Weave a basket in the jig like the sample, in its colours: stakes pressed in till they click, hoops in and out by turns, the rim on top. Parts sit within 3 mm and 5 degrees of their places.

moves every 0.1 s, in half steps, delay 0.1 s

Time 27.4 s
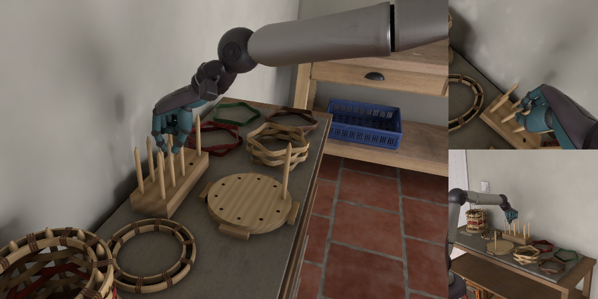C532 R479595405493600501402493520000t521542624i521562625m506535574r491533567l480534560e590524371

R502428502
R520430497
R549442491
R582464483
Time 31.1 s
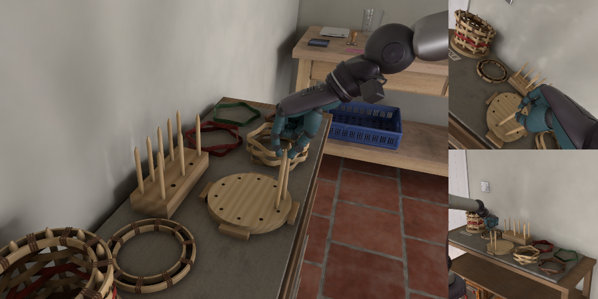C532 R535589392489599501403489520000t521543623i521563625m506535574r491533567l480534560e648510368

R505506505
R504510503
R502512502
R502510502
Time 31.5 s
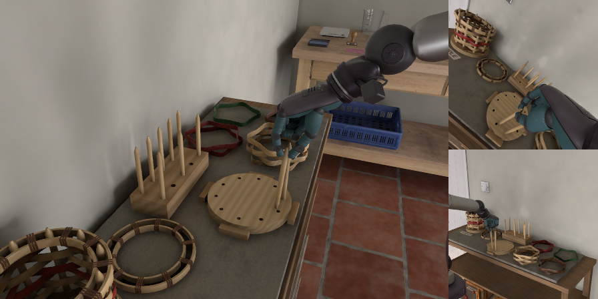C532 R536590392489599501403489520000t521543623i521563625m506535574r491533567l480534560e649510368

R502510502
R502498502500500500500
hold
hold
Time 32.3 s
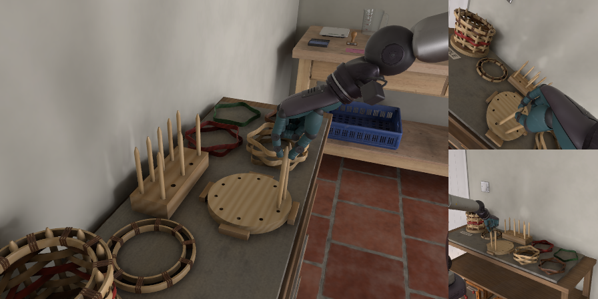C532 R536590393489599501403489520000t521543623i521563625m506535574r491533567l480534560e649510368

R498502502502500500500
hold
hold
R502500502
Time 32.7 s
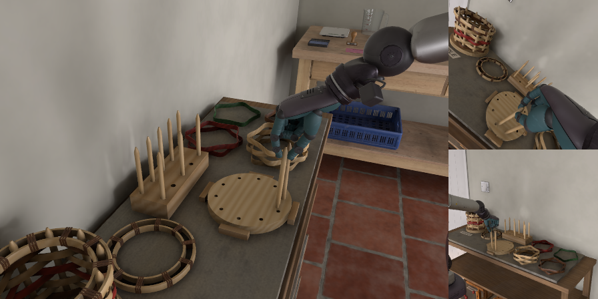C532 R535590393489599502403489520000t521543623i521563625m506535574r491533567l480534560e648510368

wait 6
R501500496
R501500494
hold
R502498498
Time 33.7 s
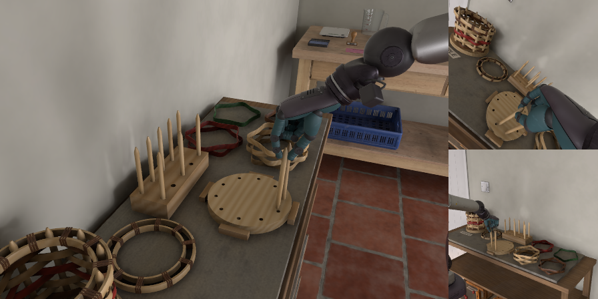C532 R535590392489599502403489520000t521543623i521563625m506535574r491533567l480534560e648510368

hold
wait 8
R500500500
hold
hold
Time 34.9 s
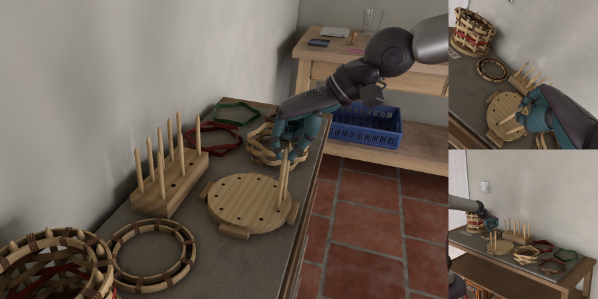C532 R535590392489599502403489520000t521543623i521563625m506535574r491533567l480534560e648510368

R502500500
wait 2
R506500499
R508500499
hold
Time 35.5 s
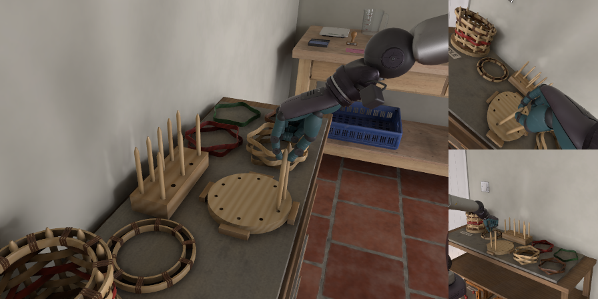C532 R535591392489599502403489520000t521543623i521563625m506535574r491533567l480534560e648510368

R504498499
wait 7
R502500500
R502500498
R499502496
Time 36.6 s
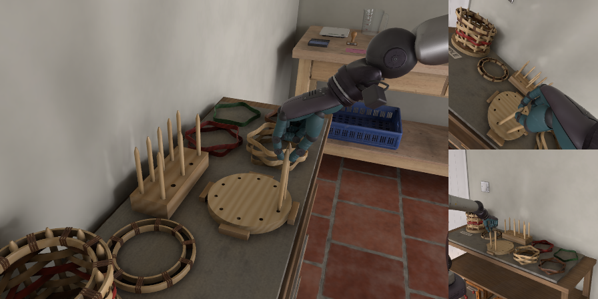C532 R536590391489599502403489520000t521543623i521563625m506535574r491533567l480534560e649510368

R500502498
R500504500
R502506500
R502510500
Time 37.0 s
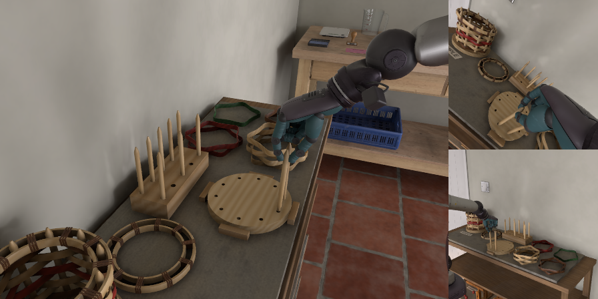C532 R536591391489599502403489520000t521543623i521563625m506535574r491533567l480534560e649510368

R502500502
R500496502
hold
hold
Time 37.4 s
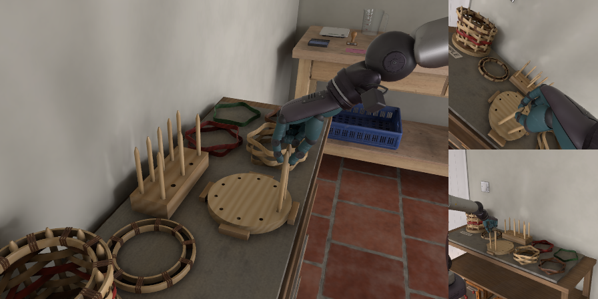C532 R536591391489599502403489520000t521543623i521563625m506535574r491533567l480534560e648510368

hold
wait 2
R502500502498500500500
hold
hold
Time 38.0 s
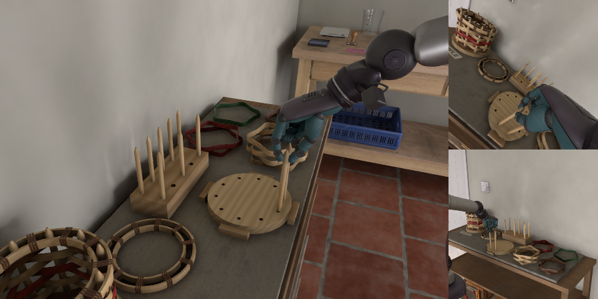C532 R536591391489599501403489520000t521543623i521563625m506535574r491533567l480534560e648510368

hold
hold
hold
R502498502
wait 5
R500500502
R500502502
R500504500
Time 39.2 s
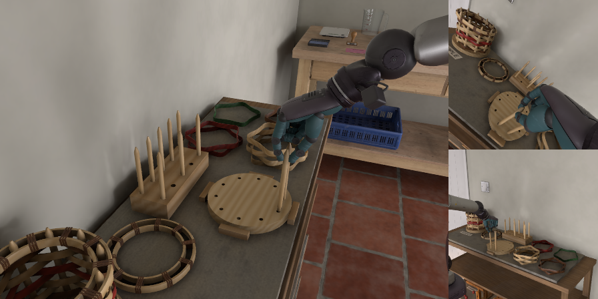C532 R536591391489599501403489520000t521543623i521563625m506535574r491533567l480534560e649510368

R500506500
R502508500
R502498502
R502498502
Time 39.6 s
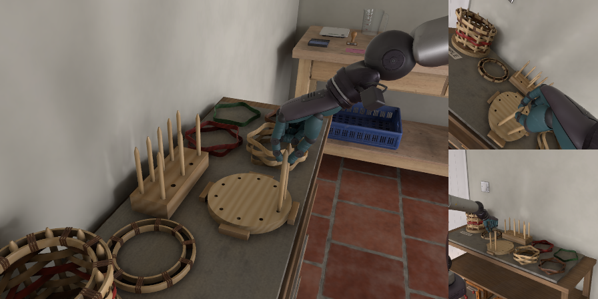C532 R536591391489599501403489520000t521543623i521563625m506535574r491533567l480534560e648510368

hold
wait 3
R502494500
R502490500
R500492500
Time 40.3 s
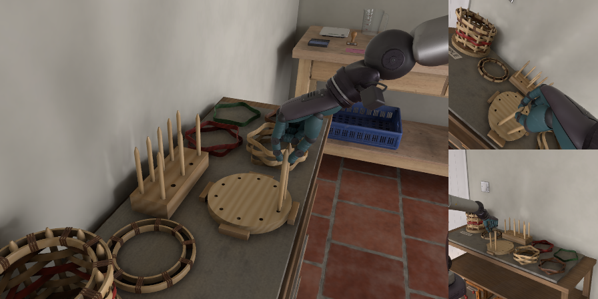C532 R536591391489599501403489520000t521543623i521563625m506535574r491533567l480534560e648510368

R500496498
hold
R500500500
hold
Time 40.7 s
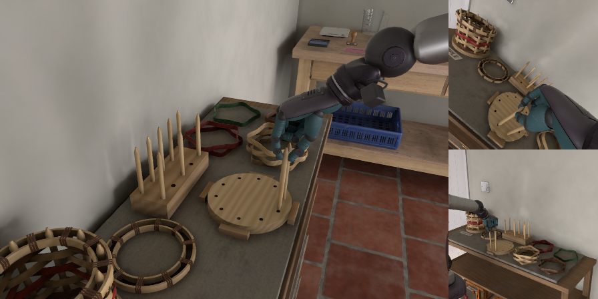C532 R535590391489599501403489520000t521543623i521563625m506535574r491533567l480534560e648510368

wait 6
R502500500
hold
R504500497
R504502499
R502504500
R502506500
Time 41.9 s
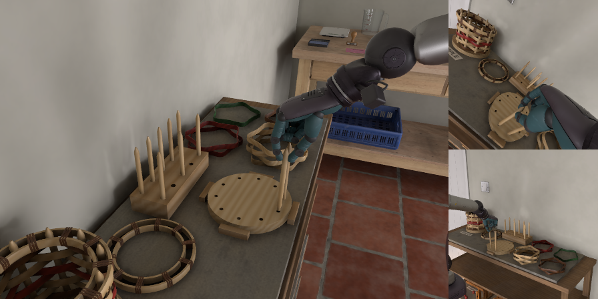C532 R535590390489599501403489520000t521543623i521563625m506535574r491533567l480534560e649510368

R502508500
R502508500
R502510502
R500510502
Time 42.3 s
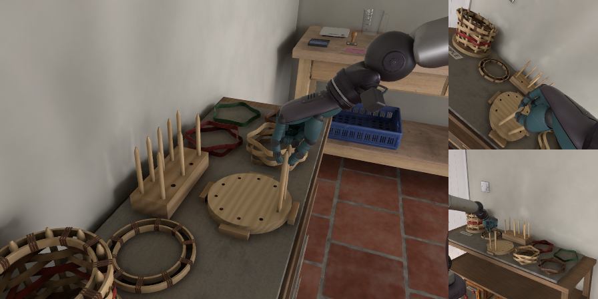C532 R535592390489599501403489520000t521543623i521563625m506535574r491533567l480534560e648510368

R500510502
hold
hold
hold
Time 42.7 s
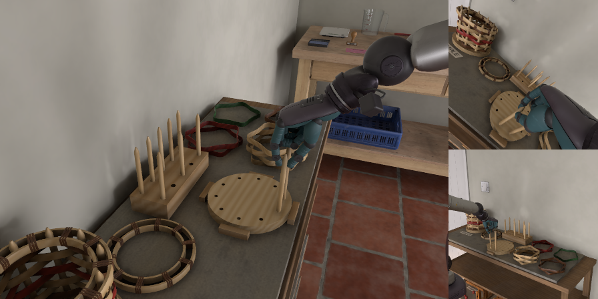C532 R535594391489599501403489520000t521543623i521563625m506535574r491533567l480534560e647510368

Rt501493502i500502500
Rt504495500
Rt505497500
Rt502497500i500502500
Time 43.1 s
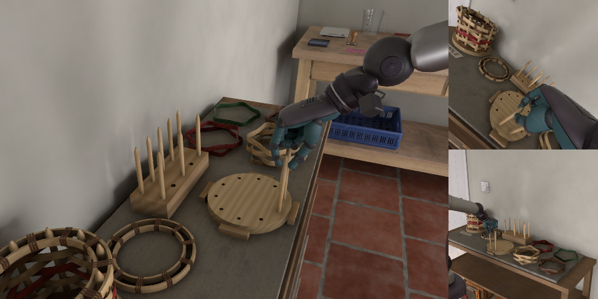C532 R535594391489599501403489520000t522539624i521564625m506535574r491533567l480534560e647510368

Rt498495501
Rt496495501
Rt497495500
Rt498496500
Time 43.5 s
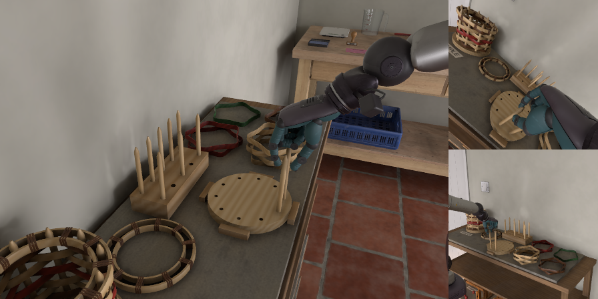C532 R535594390489599501403489520001t523534624i521566625m506535574r491533567l480534560e647510368

Rt498495500
hold
hold
hold
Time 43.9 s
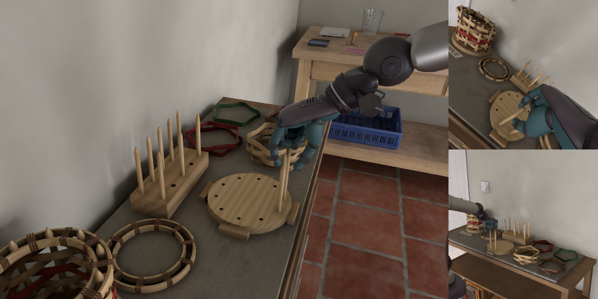C532 R535594390489599501403489520007t520529624i521566625m506535574r491533567l480534560e647510368

R502480500
R504460499
R512450500499500496500
R520454501501500492500
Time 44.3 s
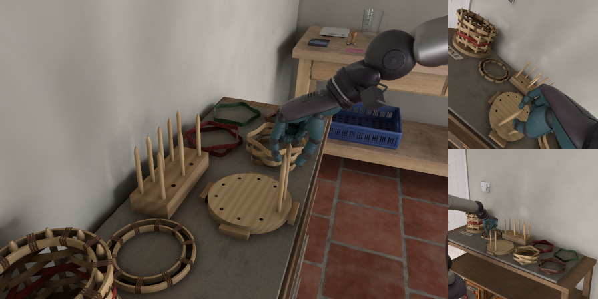C532 R535590390489599501403489520008t520528624i521566625m506535574r491533567l480534560e648510368

R520472501
R514490500
R508510501500500498500
R506522501
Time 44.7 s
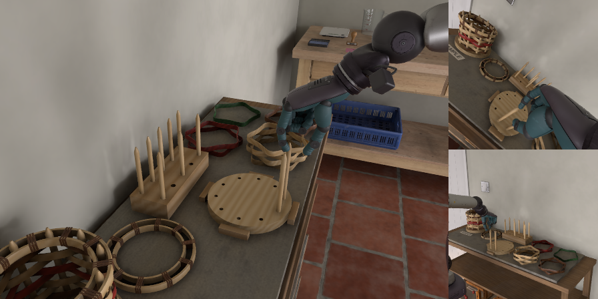C532 R538585390493600501402493520008t520528624i521566625m506535574r491533567l480534560e652510368

R506530501
R506534499
R506534499
Ri500502501
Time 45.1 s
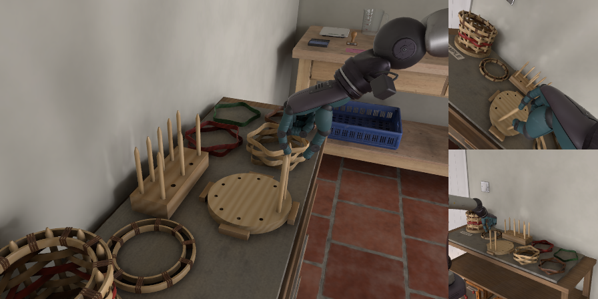C532 R539587390491600501403491521006t520528625i521564624m506535574r491533567l480534560e652510368

hold
hold
R506510499
R501488504i500501501
R479478523
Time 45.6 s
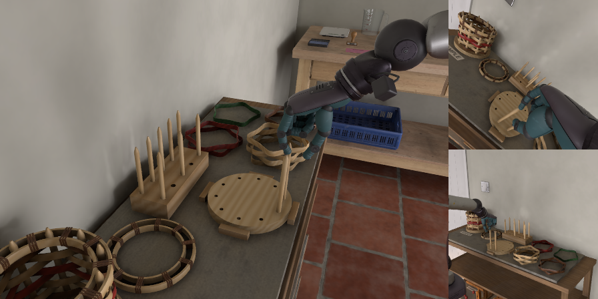C532 R539587390490600501403490521007t520528624i521564624m506535574r491533567l480534560e652510368

R454470546
R430476568
R420486579
R412494584
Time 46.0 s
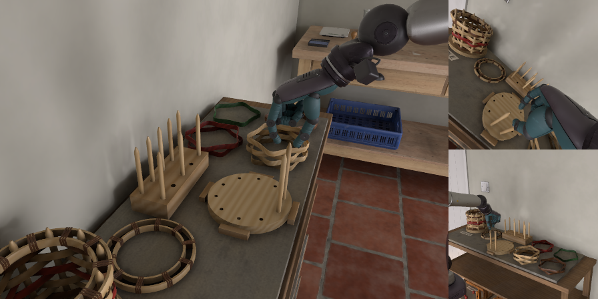C532 R533583396493600501402493520007t520528624i521565625m506535574r491533567l480534560e645510368

R413496586
R413498586
R415498586
R413498586
